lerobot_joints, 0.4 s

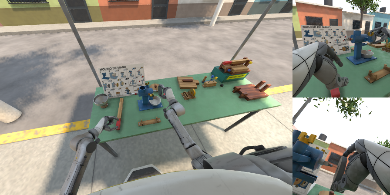R joints 3 11 -10 94 9 4 13, 684 -250 173, 84 28 -47, 51 -5 86, 50, tips 11 6 134, 17 95 136, 7 49 67, -11 46 60. L joints -12 19 -18 124 42 -42 13, 479 123 121, 17 -67 -72, -93 13 -34, 20, tips 14 -25 134, 17 -76 135, 7 -47 80, -10 -43 71. Torso joints 822. Base. Head -12 49. Camera 131 -16 758, 64 -13 -75, -20 -98 0
{"right_j1.pos": 2.8, "right_j2.pos": 11.4, "right_j3.pos": -9.6, "right_j4.pos": 93.9, "right_j5.pos": 8.8, "right_j6.pos": 3.6, "right_j7.pos": 13.5, "right_grip.pos": 48, "right_thumb_x.pos": 11.2, "right_thumb_y.pos": 5.6, "right_thumb_z.pos": 133.8, "right_index_x.pos": 16.9, "right_index_y.pos": 94.6, "right_index_z.pos": 135.7, "right_middle_x.pos": 7.0, "right_middle_y.pos": 48.5, "right_middle_z.pos": 67.4, "right_ring_x.pos": -10.9, "right_ring_y.pos": 46.3, "right_ring_z.pos": 60.0, "left_j1.pos": -12.4, "left_j2.pos": 19.2, "left_j3.pos": -17.9, "left_j4.pos": 124.3, "left_j5.pos": 41.8, "left_j6.pos": -41.8, "left_j7.pos": 12.6, "left_grip.pos": 19, "left_thumb_x.pos": 14.4, "left_thumb_y.pos": -25.3, "left_thumb_z.pos": 133.9, "left_index_x.pos": 16.6, "left_index_y.pos": -75.6, "left_index_z.pos": 135.2, "left_middle_x.pos": 7.1, "left_middle_y.pos": -46.7, "left_middle_z.pos": 79.6, "left_ring_x.pos": -10.5, "left_ring_y.pos": -43.4, "left_ring_z.pos": 71.0, "t1.pos": 822.5, "forward.pos": 0.0, "left.pos": 0.0, "turn_left.pos": 0.0, "pan.pos": -11.5, "tilt.pos": 48.8}

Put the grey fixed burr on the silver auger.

{"right_j1.pos": 2.6, "right_j2.pos": 10.1, "right_j3.pos": -9.6, "right_j4.pos": 94.4, "right_j5.pos": 8.1, "right_j6.pos": 3.2, "right_j7.pos": 12.9, "right_grip.pos": 33, "right_thumb_x.pos": 15.7, "right_thumb_y.pos": 42.6, "right_thumb_z.pos": 128.8, "right_index_x.pos": 19.3, "right_index_y.pos": 59.8, "right_index_z.pos": 130.6, "right_middle_x.pos": 7.0, "right_middle_y.pos": 48.5, "right_middle_z.pos": 67.4, "right_ring_x.pos": -10.9, "right_ring_y.pos": 46.3, "right_ring_z.pos": 59.9, "left_j1.pos": -12.4, "left_j2.pos": 19.2, "left_j3.pos": -17.9, "left_j4.pos": 124.3, "left_j5.pos": 41.9, "left_j6.pos": -41.8, "left_j7.pos": 12.5, "left_grip.pos": 19, "left_thumb_x.pos": 14.4, "left_thumb_y.pos": -25.3, "left_thumb_z.pos": 133.9, "left_index_x.pos": 16.5, "left_index_y.pos": -75.3, "left_index_z.pos": 135.2, "left_middle_x.pos": 7.1, "left_middle_y.pos": -46.6, "left_middle_z.pos": 79.6, "left_ring_x.pos": -10.5, "left_ring_y.pos": -43.5, "left_ring_z.pos": 70.7, "t1.pos": 822.6, "forward.pos": 0.0, "left.pos": 0.1, "turn_left.pos": 0.0, "pan.pos": -11.5, "tilt.pos": 48.8}
